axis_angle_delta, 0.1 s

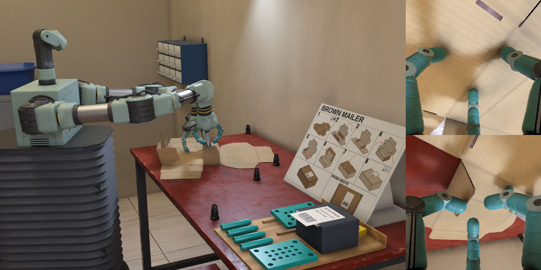R 628 10 76, 9 29 -95, -1 96 29, 29, tips 0 -19 130, 21 12 133, -21 12 132. L 584 155 17, 0 -1 -100, 50 87 -1, 82, tips 0 49 147, 42 -25 147, -42 -25 147. Base. Camera 626 -1773 604, -1 96 -26, 100 0 -3

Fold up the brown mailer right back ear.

right position: 0.1 3.3 -1.6; rotation: -0.95 -0.15 -0.28 1.6; gripper: 3.3; thumb: 0.0 -0.6 0.4; index: 0.0 0.0 0.0; middle: 0.0 0.0 0.0
left position: 0.0 0.2 -1.6; rotation: 0.90 -0.30 -0.33 0.7; gripper: 7.9; thumb: 0.0 -0.2 -0.1; index: -0.3 0.6 0.0; middle: -0.1 -0.3 0.1
base: 0.0 0.0 0.0
